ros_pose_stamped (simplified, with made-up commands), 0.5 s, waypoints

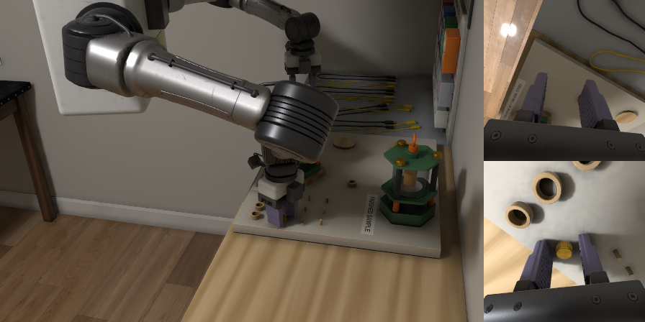R 351 -125 39, 0 0 -100, 68 73 0, 36. L 424 352 154, 0 0 -100, 99 12 0, 42. Base. Camera 339 -1117 728, -6 87 -48, 100 4 -6
right_pose: {position: {x: 0.3513, y: -0.1249, z: 0.0394}, orientation: {x: 0.367, y: 0.930, z: 0.000, w: 0.001}}
right_gripper: {position: 0.0357}
left_pose: {position: {x: 0.4242, y: 0.3517, z: 0.1536}, orientation: {x: -0.664, y: -0.748, z: 0.001, w: 0.001}}
left_gripper: {position: 0.0422}
base: {forward: 0.0000, left: 0.0000, turn_left: 0.000}

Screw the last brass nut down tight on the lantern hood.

right_pose: {position: {x: 0.3515, y: -0.1248, z: 0.0394}, orientation: {x: 0.367, y: 0.930, z: 0.001, w: 0.001}}
right_gripper: {position: 0.0117}
left_pose: {position: {x: 0.4243, y: 0.3518, z: 0.1537}, orientation: {x: -0.664, y: -0.748, z: 0.001, w: 0.001}}
base: {forward: 0.0000, left: -0.0001, turn_left: 0.000}
